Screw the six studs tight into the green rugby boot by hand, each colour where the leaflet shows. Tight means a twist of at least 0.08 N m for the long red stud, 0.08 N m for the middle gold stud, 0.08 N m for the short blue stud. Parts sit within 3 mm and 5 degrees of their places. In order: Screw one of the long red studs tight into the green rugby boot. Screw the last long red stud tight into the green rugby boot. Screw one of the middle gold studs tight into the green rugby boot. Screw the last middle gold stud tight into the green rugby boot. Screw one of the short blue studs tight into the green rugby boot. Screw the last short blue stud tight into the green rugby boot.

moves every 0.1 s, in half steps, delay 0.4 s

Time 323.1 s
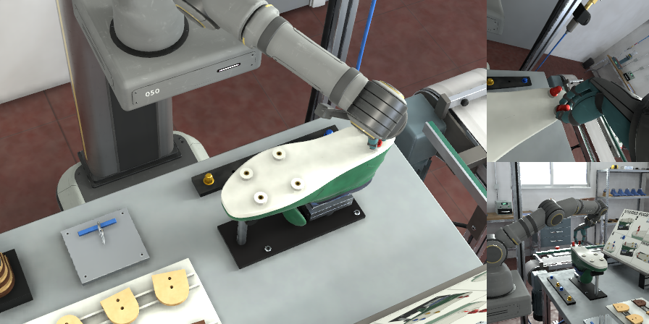C554 R564754448500600500552500586011t513525605i520549606m506550606e495707476

R498500498500518500500t501511497i498495497m499493497
R500500498500558500500t500511497i499494498m499491497
R500498498500596500500t500512496i499494498
R500498500500616500500t500513496m500491496
R500500500500620500500t500514496i498494498
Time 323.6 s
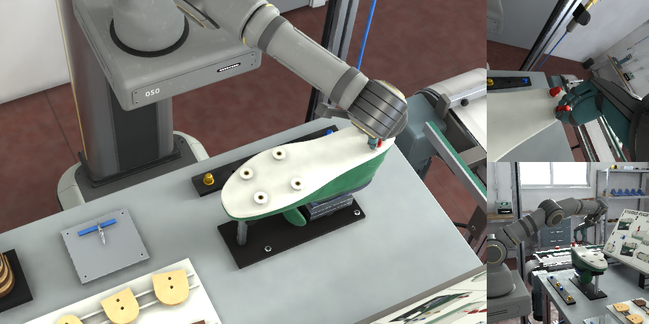C554 R564754448500600500552500585008t513527604i520546605m505549606e494706476

R498500500500620500500
R498500500500620500500
R498502500500620502500
R498502500500618500500
R498502500500610500500
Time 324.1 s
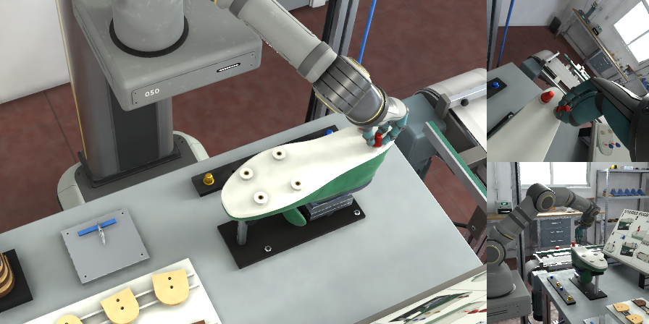C554 R565754448500600500597500525007t512526604i520545605m506548606e482686489

R498502500500604498500t502509498i500498499m499492497
R498502500500604500500t502507498i500499499m499493497
R500500500500606500500
R500500500498612500500
R500500500498616500500
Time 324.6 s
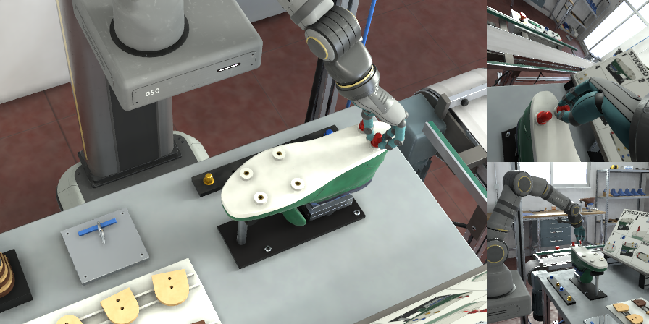C554 R565754447499600500579501438007t511527604i520545605m506549606e487678508

R500500498498620502500
R500500498498620502500
R500500498498620502500
R500500498498620500500
R500500500500612500500
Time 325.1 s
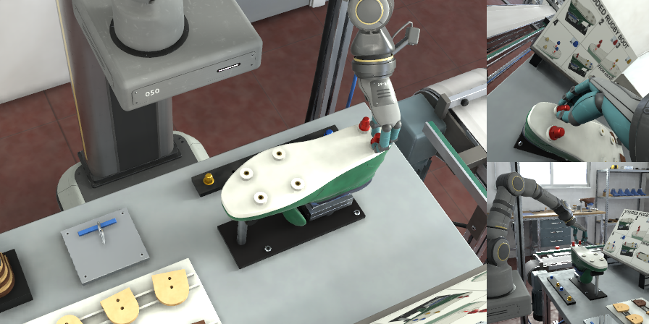C554 R565754447500600501504501400008t512527604i520547605m505549606e501683515

R500500498500602500500
R500500500500586500500
R500500500500554500500t502507498m500492496
hold
hold
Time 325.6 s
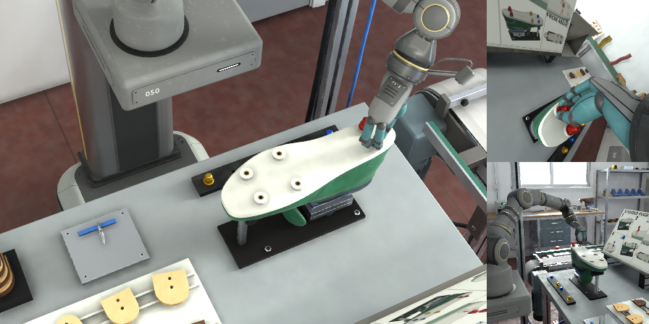C554 R564754447500600500422500437008t512527604i520546605m505549606e519702507

hold
R500500502t502506499m499492497
R500500502500496500500t501502500i500499500m500496499
R500500502500484500500t499500500i500501500m500501500
R500500502500466500500t499499500i500501500
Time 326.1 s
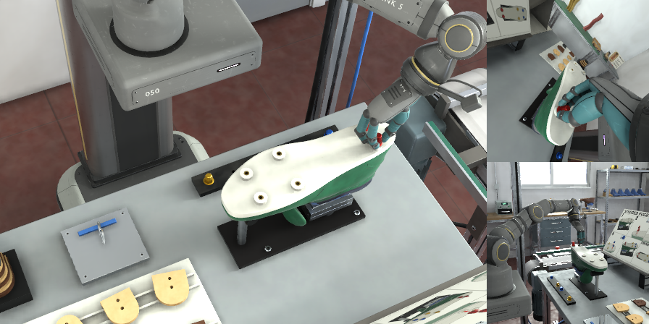C554 R564754447500600500407500464008t512528604i520546605m506550606e522712501

R500500502500434498500t499498500i500502500m500502500
R498498500500404500500t500497500i500502500m500503500
R498498500500384500500t500496500i500504500m500505500
R498500500500378500500t500496500i500508500m500507500
R498500502502376500500t500498500m500504499
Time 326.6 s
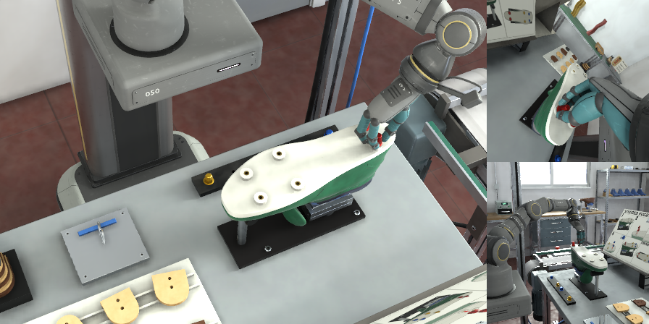C554 R565754447500600500413499452010t512526605i521548605m505551606e519703507

R500498502500378500500t501499500
R498498500500378500500i499501500
R498498500500380498500
R498498498502386498500
R498496496500396498500
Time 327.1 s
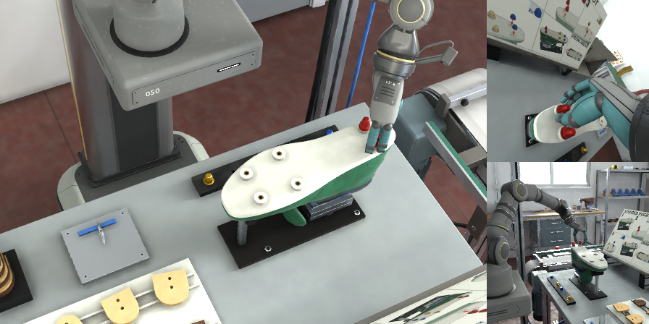C554 R564755447499600500485500401022t512522605i521556605m505557605e501683515

R494498494500402500500
R496498496500402498500t498498500m500499500
R498498496502400498500
R500496496502394496500
R500494496502386496500
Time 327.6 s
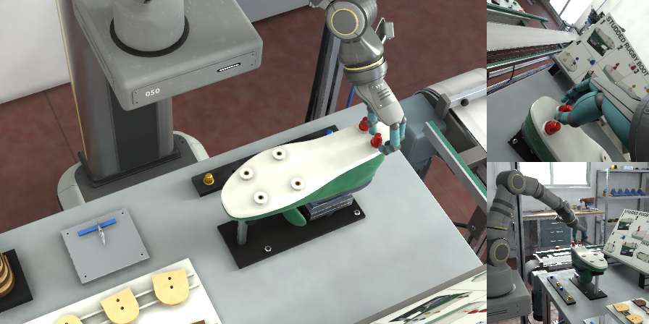C554 R565755448499600500568501427021t514523605i520556605m505557605e487677509

R500494496504380496500
R498496496504384498500
R496498496504420498500
hold
hold
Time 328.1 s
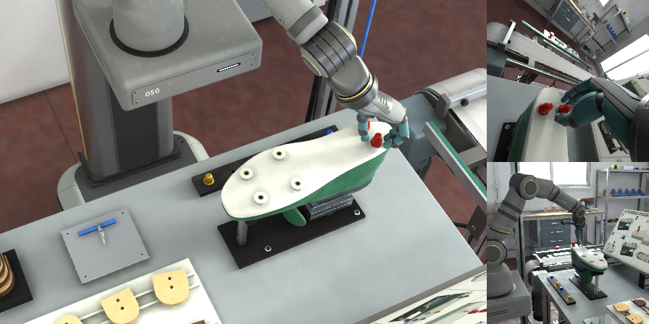C554 R564754448499600499600501502022t513522605i520556605m505556605e482684491

hold
R500500498500500500500
hold
hold
R498498500t500503500i500498500m500498500
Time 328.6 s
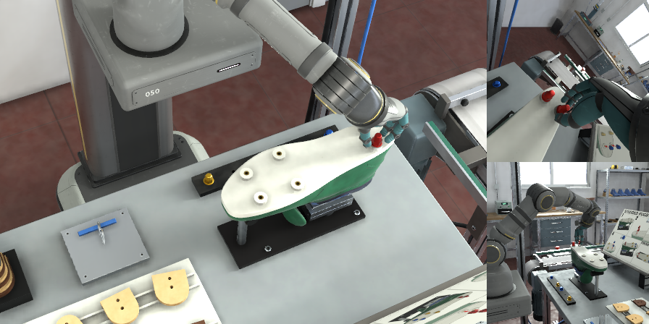C554 R564754448500600500589500545022t513522605i520556605m505556605e484691483

Rt500505500i500495500m500495500
Rt500505500
Rt500505500i500495500m500495500
Rt500505500i500495500m500495500
Rt500500499i500495500m500495500
Rt500499500i500495500m500500499
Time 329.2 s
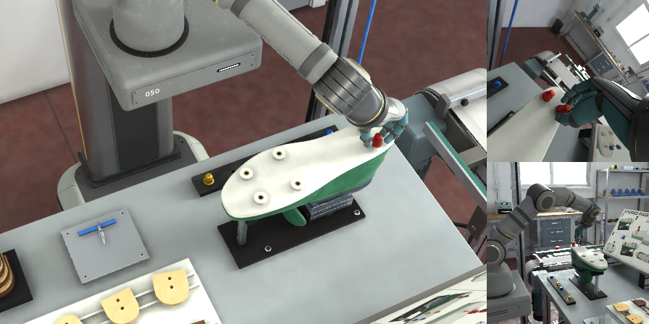C554 R564754448500600500589500545016t513525605i520553605m505553605e484691483

Rt500502500i500497500m500499500
Rt501508498i500498499m500497499
Rt501513496i499497498m500494498
R498500498500506500500
R500500500500544500500i499496498m499493497
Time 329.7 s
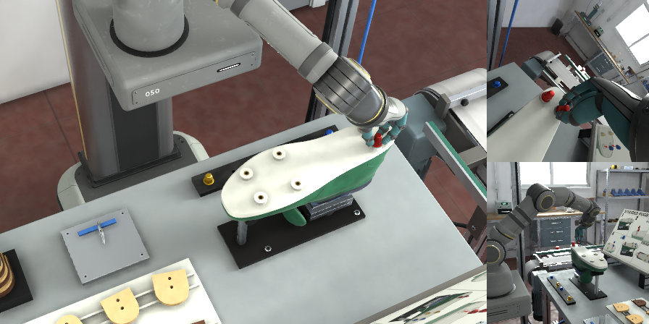C554 R564754448500600500589500545010t513526605i520547606m505550605e484691483

R500500500500588500500
R500500500500616500500
R500500500500624500500t501512496i499496499
R498500498500616500500t501513496m500493497
R498500500500606500500t501515495i499495498m500492496
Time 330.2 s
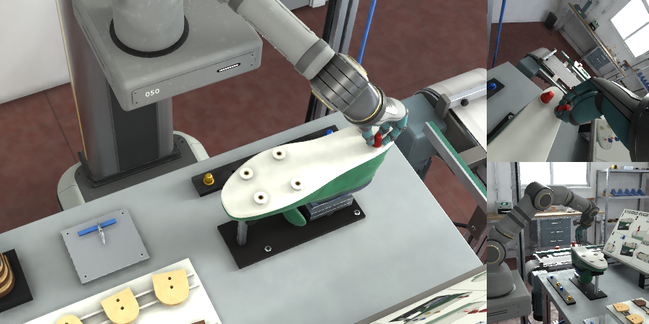C554 R564754448499600500598501522007t513528604i520547605m505549606e482686488

R500500500500598500500t501514496m500492497
R500500500500596500500
R500500500500598500500
R500500498498606502500
R502500498498618502500
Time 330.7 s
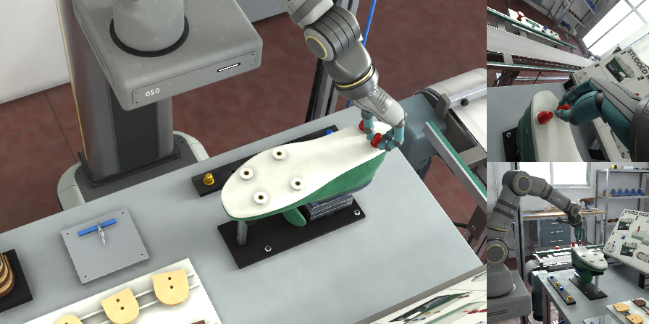C554 R564754448500600501578501437007t513529604i520547605m505550606e486678507

R500500496498624502500
R500500496498628502500
R500500496498628502500
R500500496498624502500
R500500498498590502500
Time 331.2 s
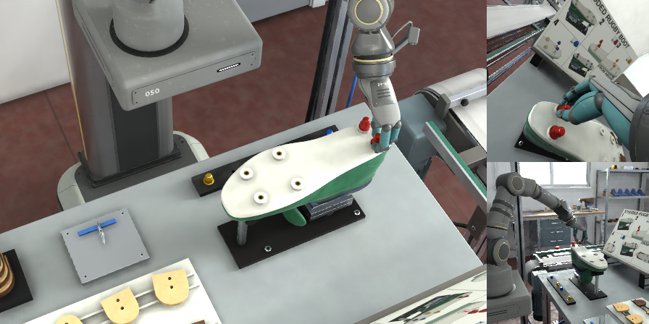C554 R565754447501600501503501400007t513529605i520547605m505550606e499682515

R500500500500546502500
hold
hold
hold
R498500500t501508497i499498499m500494497
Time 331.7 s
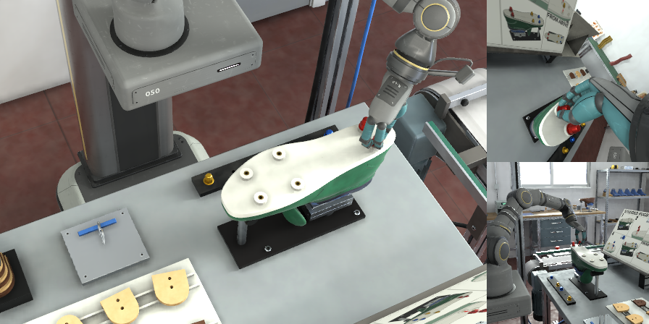C554 R565754447500600500430500428007t512529605i520546604m505550606e516697511

R496500500500496500500t500501500i500499500m500499500
R496500500500484500500t500499500i500501500m500501500
R498500500500466498500t500499500i500501500m500502500
R498500500500434498500t500498500i500502500m500503500
R498498500500406500500t500498500i500503500m500503500
R496498500500388500500t500494500i500507500m500506500
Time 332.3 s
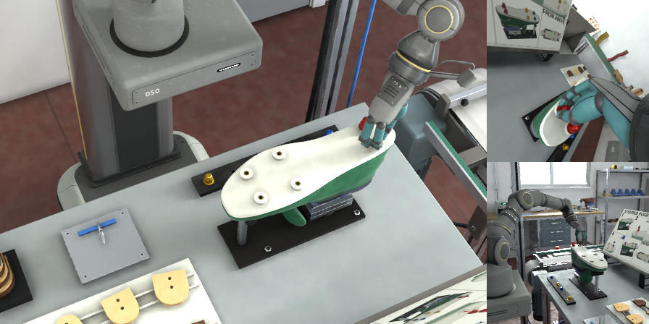C554 R565754447500600500432500427009t512527605i520547605m505551606e515696511

R498498500500380500500t500494499i500507500m500504499
R498498500502378500500t500497499
R498498500502380500500
R498498498500388498500t500501500
R498498498500398498500
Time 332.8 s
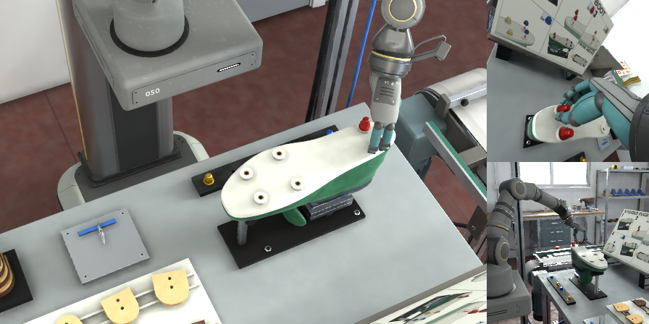C554 R565754447500600500497500400020t512522605i520554605m505557606e501682515

R496500496500402498500t499499501
R496498496500402498500
R498496496500398498500m500499500
R500496496502390496500
R500496496504384496500
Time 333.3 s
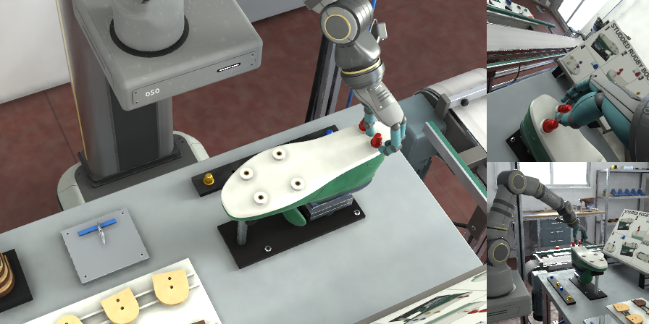C554 R564755448498600500575501433022t513522604i520556605m505557605e487678508

R500496496504380496500
R498496498502378498500
R498498498502378498500
R496498496502390498500
R496500496504426500500
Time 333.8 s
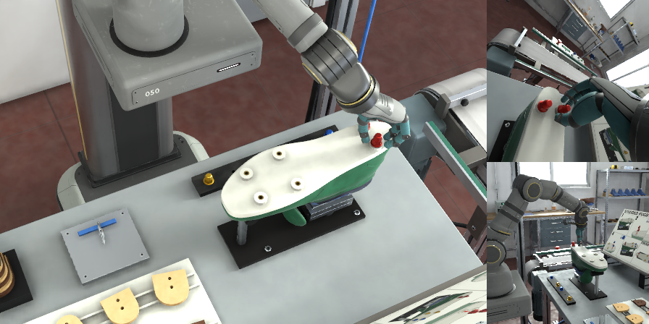C554 R564754448499600499599501514021t513522605i520556605m505556605e482685490

hold
hold
R496500500500500500500
hold
hold
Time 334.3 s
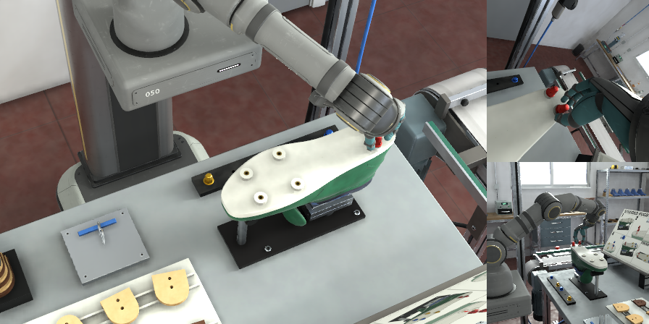C554 R564754447500600500566500575021t513522605i520556605m505556605e491701477

R500498500t500505500i500498501m500497500
Rt500506500i500497501m500495500
Rt500506500i500496500
Rt500506500i500493500m500495500
Rt500501500i500494500m500495500
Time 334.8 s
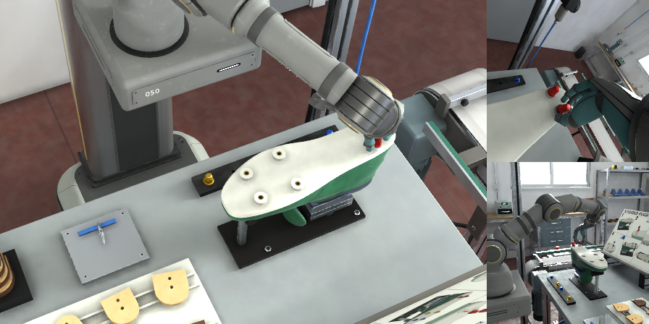C554 R564754447500600500566500575020t513523605i520556605m505556605e491701477

Rt500500499i500494500m500495500
Rt500505498i499498499m500499499
Rt501512497i499497498m500498498
Rt501517495i499496498m500496497
Rt501515496i499495498
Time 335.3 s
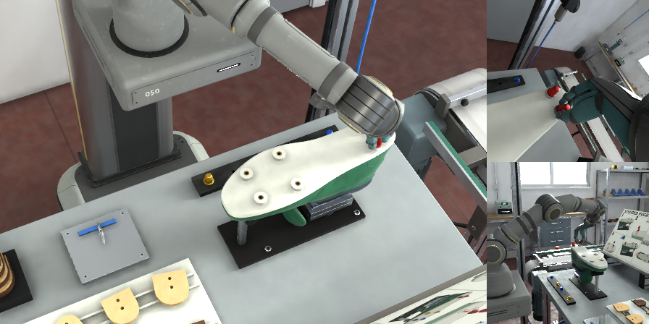C554 R564754447500600500566500575010t513526605i521549606m505550606e491701477

R500498500500510500500t501511497
R500498502500548500500
R500498502500588500500t501512496
R498498502500616500500
R500498502500624500500
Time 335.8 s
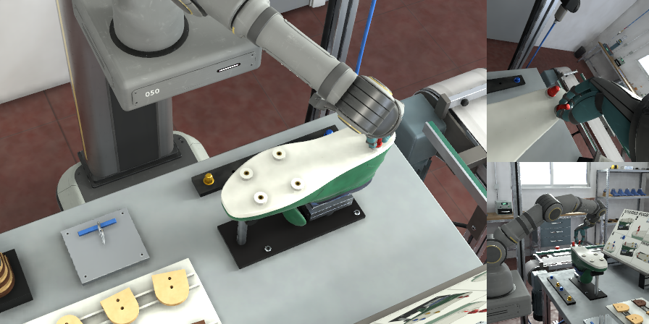C554 R564754447500600500567500574008t513529605i520548605m505551605e491701477

R500500502500626500500t502514496m500494498
R500500500498624500500t503515495m500493497
R500500500498614500500t503516495i499495499m499492497
R500500500500604500500i499495498m499492497
R502500500500598498500t503515495
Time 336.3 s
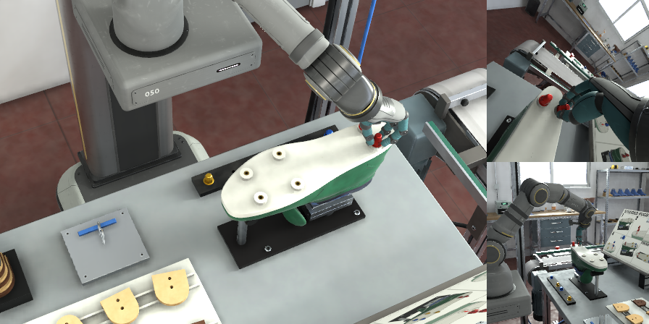C554 R564754448499600500600501500008t511529605i520548605m505551605e482683492

R502500500500596500500
R502500500500596500500
R502500498498606502500
R502500496498616502500
R502498496498624502500
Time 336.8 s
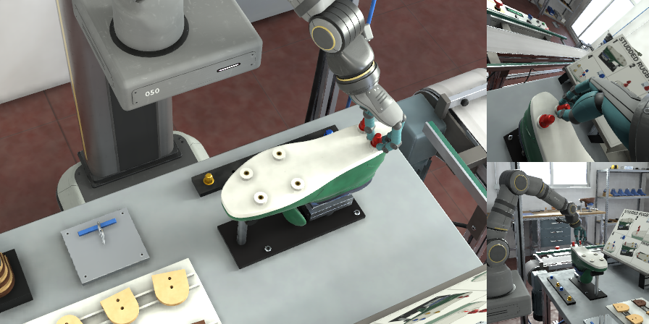C554 R564754448500600501566501425007t512530605i520548605m505551605e488677510

R500498496498622502500
R500498496498586502500
R500498498498544502500
R500498498498512500500
hold
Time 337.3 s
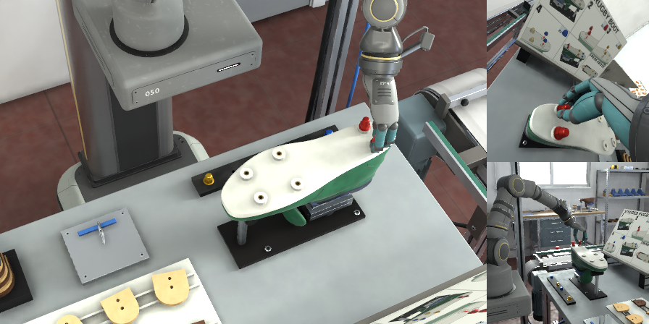C554 R565754448500600501483501402007t512529605i520547605m505551606e504684515

Rt504515495m500491496
Rt503512496i499496499m500493497
R498498498t501505499i500499500m500497499
R496498498500496500500t500499500i500501500m500501500
R496500498500484500500t500499500
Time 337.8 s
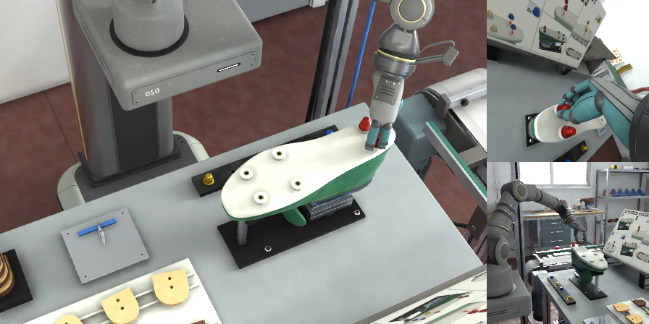C554 R565754447500600500464500407007t512529605i521548605m505551606e508687515

R498500498500468500500t500498500i500502500m500502500
R498498498500440500500t500498500i500503500m500503500
R498500498502412500500t500495500i500505500m500505500
R496498500500392500500t501494499i500506500
R496498500500386500500t501496499
R498498500500392500500i499503500
R498498498500398500500t501500500m501500500
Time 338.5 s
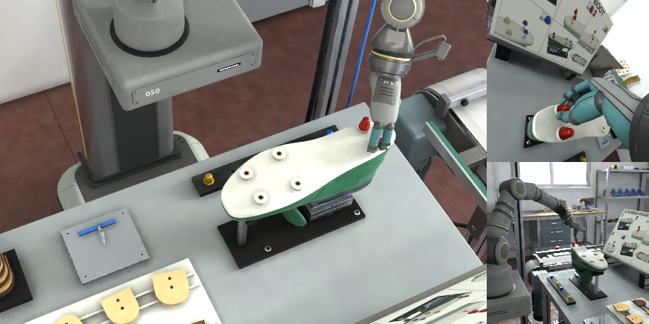C554 R565754447500600500490500401014t512526605i521551605m505554606e501682515

R498500498500402498500t499499500
R498498498500404498500
R500498498502402498500
R500496498502396498500
R500496498504390496500
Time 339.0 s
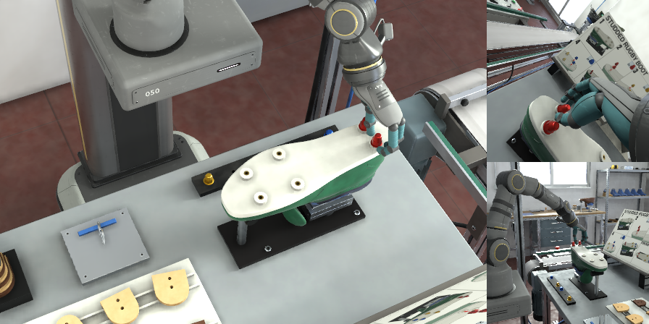C554 R564755448498600500568501427022t513522604i520556605m505557606e487677509

R500496498504386496500
R500498498502392498500
R498498498502428498500
R498500498502466498500
hold
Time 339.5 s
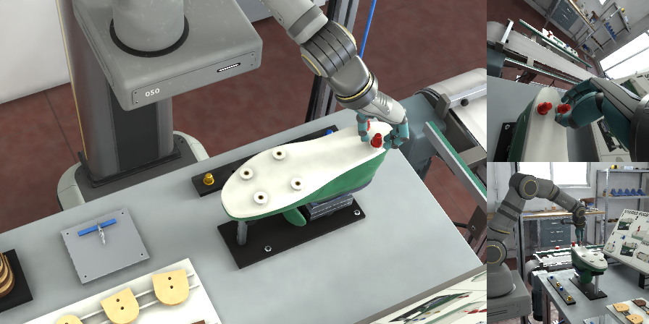C554 R564754448499600499600501499022t512522604i520556605m506557606e482684491

hold
R498498500
hold
Rt500503500i500498500m500496499
Rt500504500i500496500m500494499
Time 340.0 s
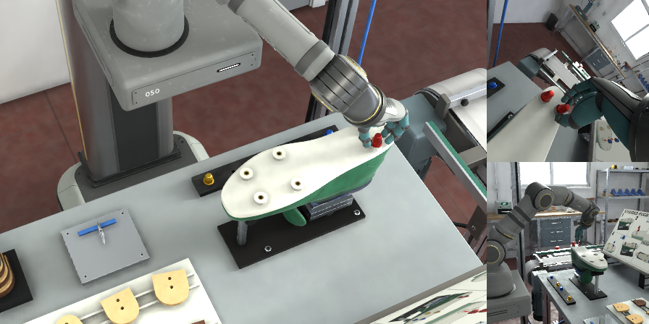C554 R564754447500600500592500539022t512522604i520556605m506557606e483690484

Rt500504500
Rt500504500i500496500m500495500
Rt500503500i500496500m500496500
Rt500503500i500496500m500501500
Rt500499500i500496500
Ri500496500
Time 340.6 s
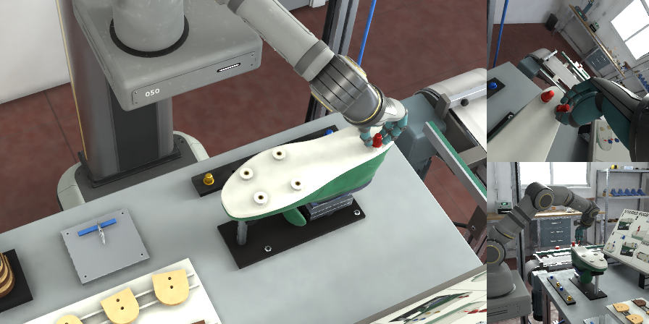C554 R564754447500600500592500539013t513526604i520552605m506551605e483690484

Rt500503500i500499500m500498500
Rt501508498i499498499m499496499
R498500500500510500500t501507498
R500500500500550500500m500496499
R502500500500590502500t500507498i500497498
R502500500500618502500t500508497m500495498
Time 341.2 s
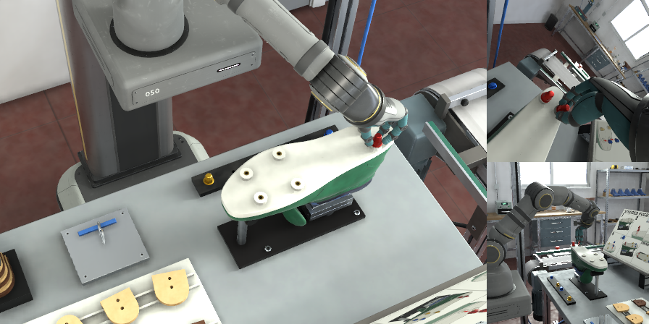C554 R564754447500600500592500539010t513527605i520549606m506551605e483690484

R500500500500622500500t501509498i500497499
R500500500498614500500t502511497m499494497
R500500500498604500500t502512496i499497499
R500500500500600500500i499496499m500493497
R502500500500600498500i499495499m500492497
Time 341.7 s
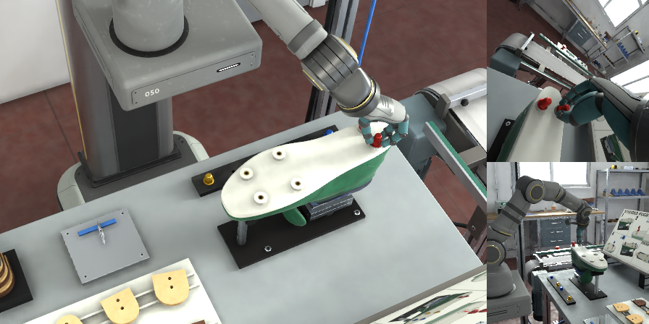C554 R564755448499600500599501484008t512528604i520547604m506550605e483680498

R502498498498602500500
R502498498498610500500m499492497
R502498496498620502500
R500498496498626502500
R500498496498626502500
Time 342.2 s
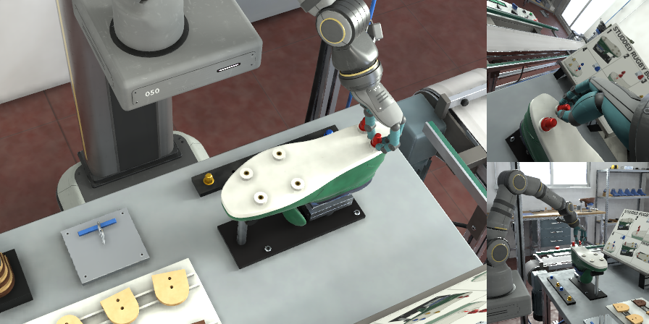C554 R564755448500600501555501416007t512529604i520547605m506551605e491678513

R498498496498626502500
R498498498498618502500t504512497i499497499m500492496
R500500500498582502500
hold
R500498500500510500500
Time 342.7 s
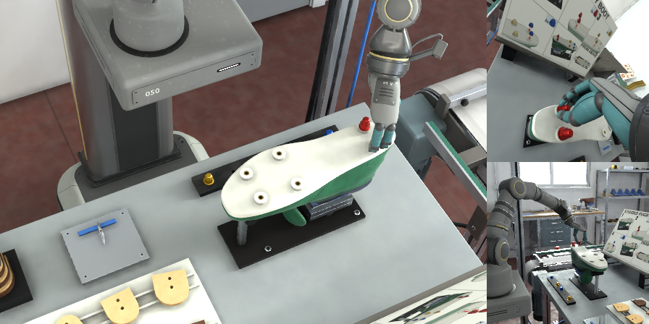C554 R565754447501600501464501407007t511528604i520546605m505550606e510690514

hold
hold
R498498500t501506498i499498499m500496498
R496498500502496500500t500499500i500499500m500499500
R496498500502484500500i500501500m500501500
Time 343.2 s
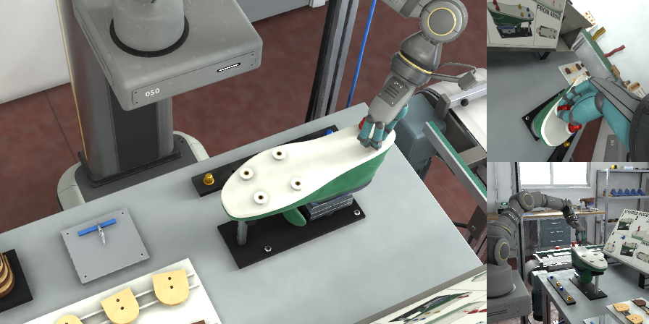C554 R565754447500600500426500433007t512529604i520547605m505551606e517699510

R496500500500466500500t500498500i500502500m500502500
R498500500500434500500t500498500i500502500m500503500
R498500500500404500500t500498500i500503500m500503500
R498498500500384500500t501495500i500507500m500504500
R498498502500378500500t501494500
R498498500500378500500t501497500
